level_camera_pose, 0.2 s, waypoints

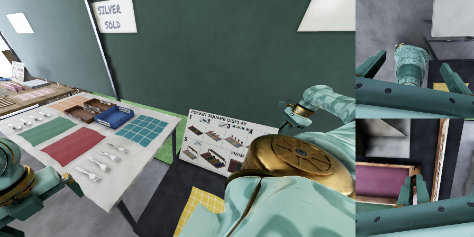R 525 412 464, -26 97 3, 16 1 99, 9. L -325 376 116, 0 100 0, 64 0 77, 110. Base. Head -50 35. Camera 1408, 0 57 82, 100 0 0
R631603366474597503516501599009 L419594279500600500564500577110 B500500500 E500500

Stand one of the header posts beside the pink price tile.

R631604366475597503516501599000 E502500
